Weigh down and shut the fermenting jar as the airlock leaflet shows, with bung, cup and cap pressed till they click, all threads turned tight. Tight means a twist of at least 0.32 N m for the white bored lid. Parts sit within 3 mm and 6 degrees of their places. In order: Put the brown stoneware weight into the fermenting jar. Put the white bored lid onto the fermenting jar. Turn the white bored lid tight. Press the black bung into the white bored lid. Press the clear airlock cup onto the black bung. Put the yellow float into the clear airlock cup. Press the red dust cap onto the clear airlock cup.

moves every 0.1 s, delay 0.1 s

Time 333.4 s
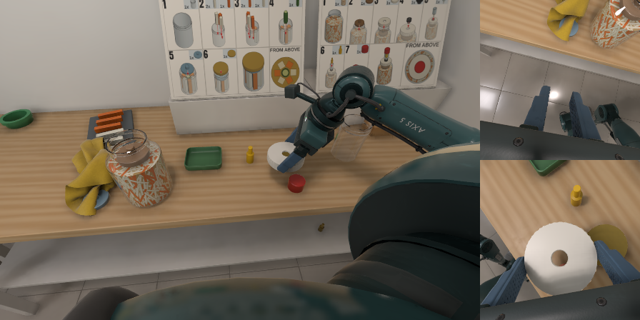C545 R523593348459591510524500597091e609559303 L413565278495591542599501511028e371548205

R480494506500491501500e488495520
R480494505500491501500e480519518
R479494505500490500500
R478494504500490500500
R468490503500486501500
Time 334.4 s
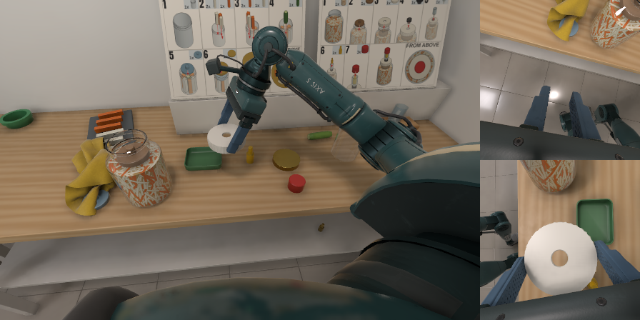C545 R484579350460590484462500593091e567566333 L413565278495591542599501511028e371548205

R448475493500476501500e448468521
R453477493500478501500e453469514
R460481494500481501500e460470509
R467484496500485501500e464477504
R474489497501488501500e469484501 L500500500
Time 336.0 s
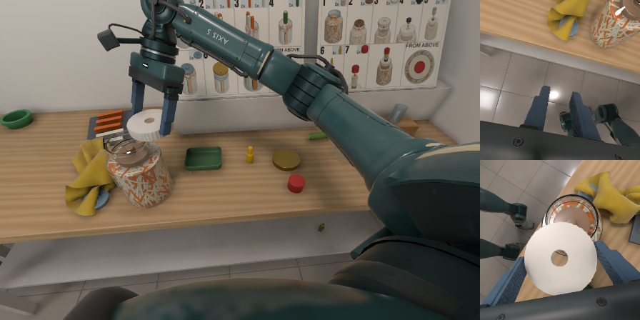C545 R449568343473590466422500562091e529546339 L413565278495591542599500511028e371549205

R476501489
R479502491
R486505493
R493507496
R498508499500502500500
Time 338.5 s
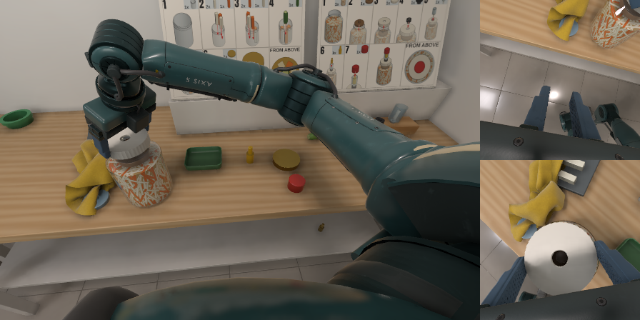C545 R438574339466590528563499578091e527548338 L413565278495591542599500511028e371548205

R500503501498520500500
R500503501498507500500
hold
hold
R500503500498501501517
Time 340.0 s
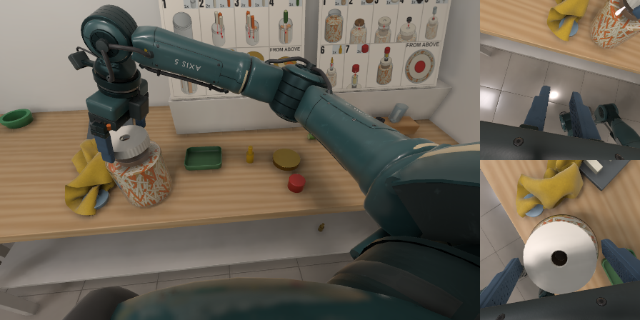C545 R438575339476597500500500600108e523544337 L413565278495591542599500511028e371548205

R501501499503448490500
R501501499505448490500
R501501500508447491500
R500501500508448494500
R500501501507448497500
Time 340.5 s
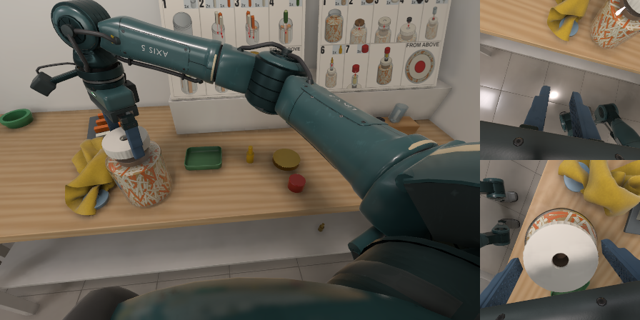C545 R438575339498600496417500555108e513538333 L413565278495591542599500511028e371548205

R501501501505448499500
R501500501503448500500
R500500500501448500500
R500500500500448500500
R500500500500448501500
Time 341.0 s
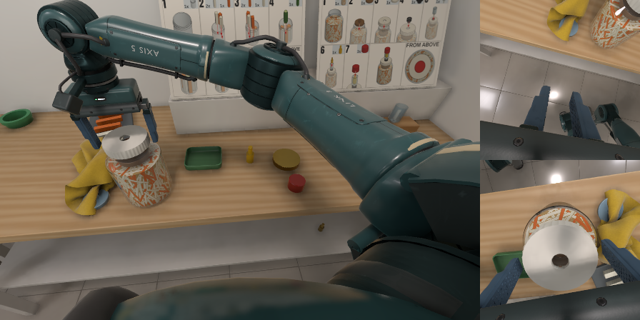C545 R438575339501600500408501462108e512536333 L413565278495591542599500511028e371548205

R500500500501448501500
R500500500501453501500
R499500500500460501500
R500500500500473500500
R500500500500488500500
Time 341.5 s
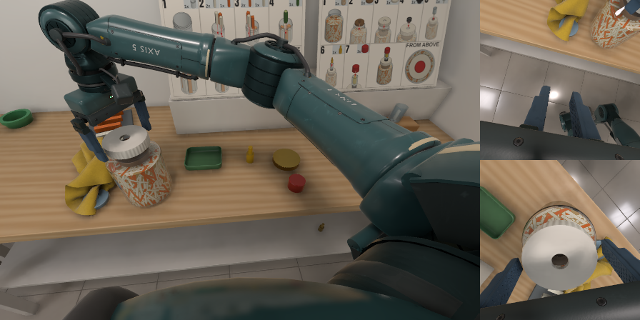C545 R438575339500600500462500407108e512535333 L413565278495591542599500511028e371548205

hold
hold
hold
R500500500500500500460
R500500500500500500460
R500500500500500500460
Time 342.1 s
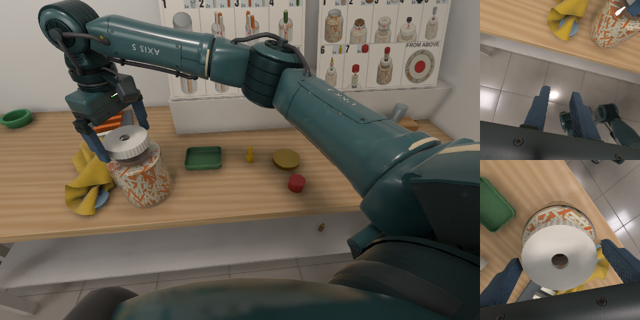C545 R438575339500600500464500407099e512535333 L413565278495591542599500511028e371548205

R500500500500500500460
R500500500500500500460
R500500500500500500490
R500502500500504500490
R501505500500512500490
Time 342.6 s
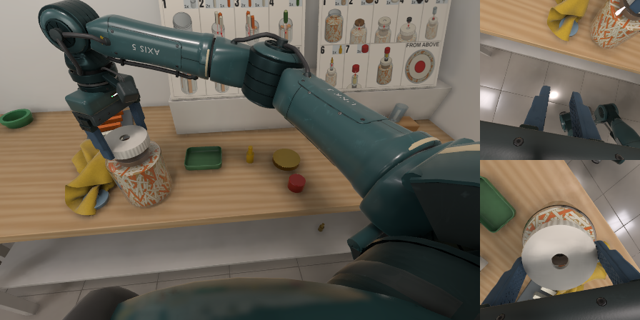C545 R438575339500600500462500407090e512535333 L413565278495591542599500511028e371548205

R501507500500523499500
R501507500500533499500e499508501
R501507500500542499500
R501507500499549499500
R501507500499551499500
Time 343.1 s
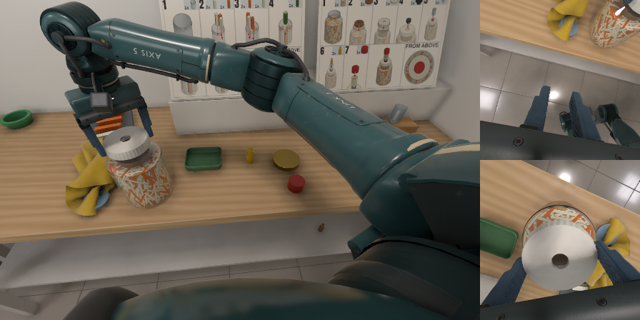C545 R438576339499600501414500449090e512537333 L413565278495591542599500511028e371549205

R501507500498552499500
R501507500498553499500
R501507500498554499500
R501507500498553499500
R501507500498552499500
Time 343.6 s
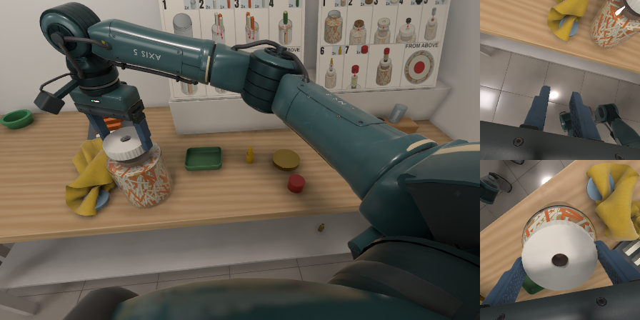C545 R438576339499600501410499543090e512538333 L413565278495591542599500511028e371549205

R501507500498552499500
R501507500498553499500e500500501
R501507500497553499500e500499501
R501507500497552499500
R501507500497553499500
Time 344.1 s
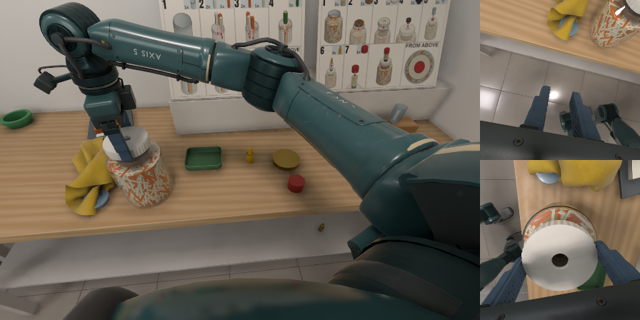C545 R438576339499600502485498599090e512537334 L413565278495591542599500511028e371548205

R501507500496553499500
R501507500496553499500
R501507500496553500500
R501507500496553500500
R501507500496553501500
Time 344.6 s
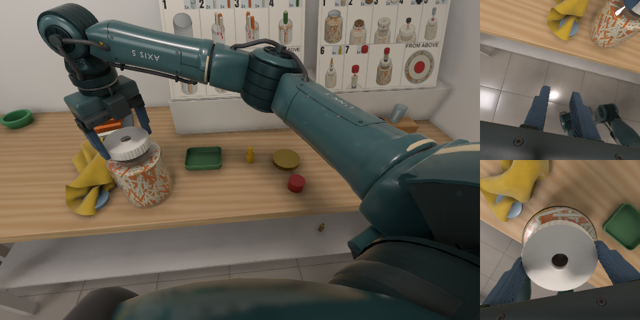C545 R438576339501600503574497568090e512538333 L413565278495591542599500511028e371548205

R501507500496553501500
R500507500497554501500
R500507500497553501500
R500507500498553502500
R501507500498545502500e506500504
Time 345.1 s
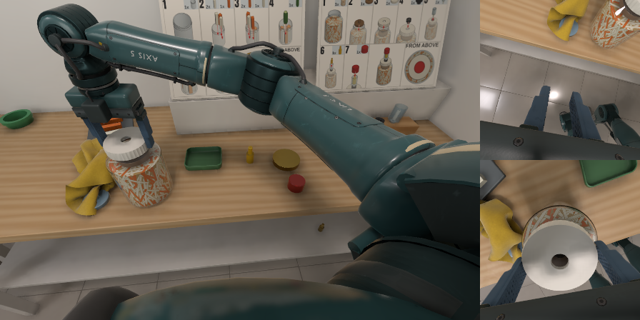C545 R438577339501600501597499477090e511539333 L413565278495591542599500511028e371548205

R500507500499531502500e507499503
R500506500499518501500e503504501
R500506500500509501500e502504502
Re503503501
R499506500
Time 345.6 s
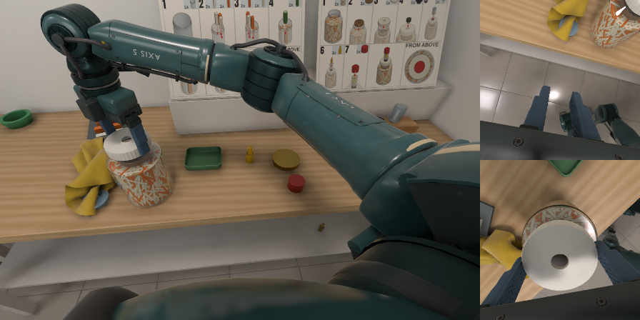C545 R439576339501600500587500450090e512537333 L413565278495591542599500511028e370548205

hold
R499506500500503501516
hold
R499506500500502501500
hold
hold
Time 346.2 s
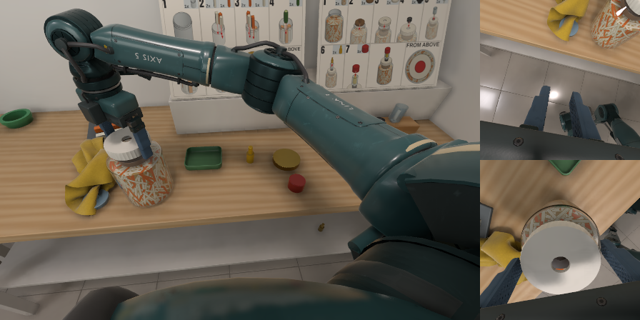C545 R438578339500600500586500449106e512538333 L413565278495591542599500511028e371548205

hold
R500495500
R500486500
R500479500
R500479500e500481499
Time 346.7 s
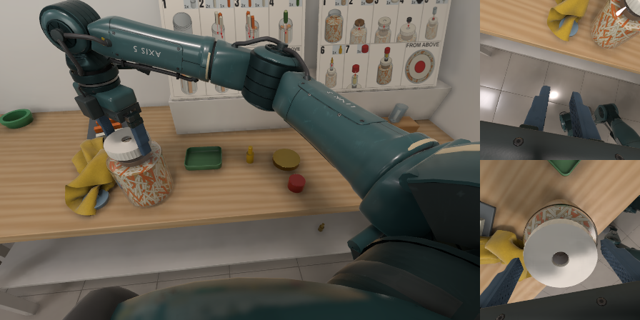C545 R438573339500600500586500449106e512535333 L413565278495591542599500511028e371548205

R500485500e500483499
R500493500
hold
hold
hold
R511500504500501499460
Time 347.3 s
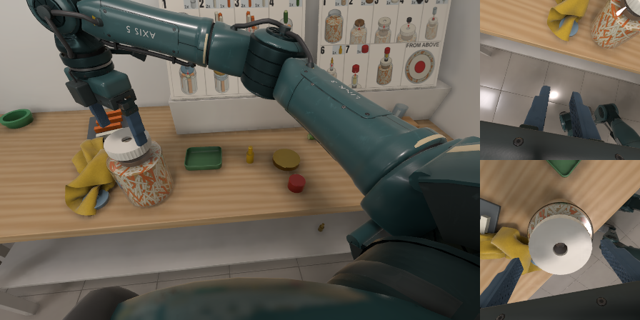C545 R438569339500600500586500448106e512531333 L413565278495591542599500511028e371548205

R523500508501501499460
R537500513502502498460e535493513
R547500516503503497460e544490513
R554499519503504497460e550491512 Le500497499
R557500520503503497461e552489508
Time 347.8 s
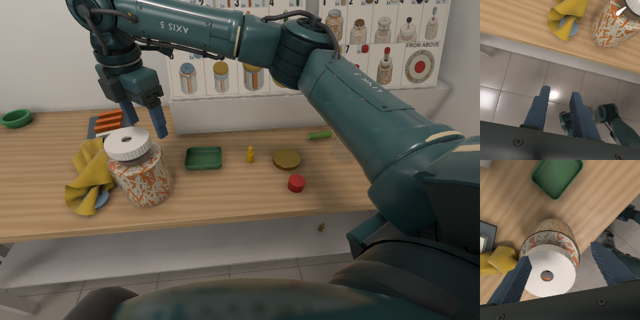C545 R456569345503600504584500445072e532528339 L413565278495591542599500511028e371548205

R559500521503503497500
R560500521503504496500
R560500521503504496500
R560500521504504496500
R559500521504504496500
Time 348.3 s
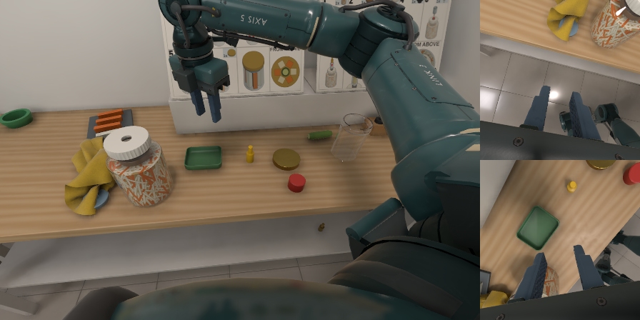C545 R489569356509599509580498439038e560527339 L413565278495591542599500511028e371548205

R559499521503504496500
R559500521503503496500
R559500521504503497500
R560500521504504497500e539503482
R560500521503504496500e537502480
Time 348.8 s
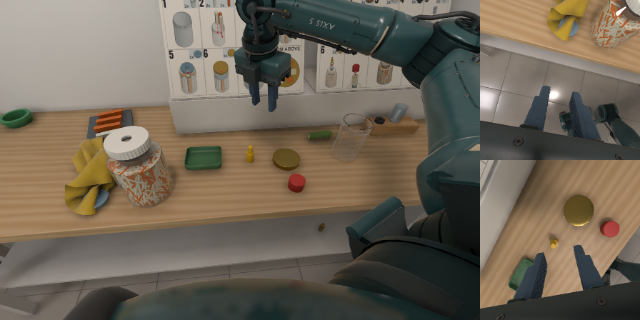C545 R521569368516598515575498434038e584529331 L413565278495591542599500511028e371548204

R559501520503504496500
R559503520504504496500
R559506520504504496500
R559508520504504496500
R558510521504504497500
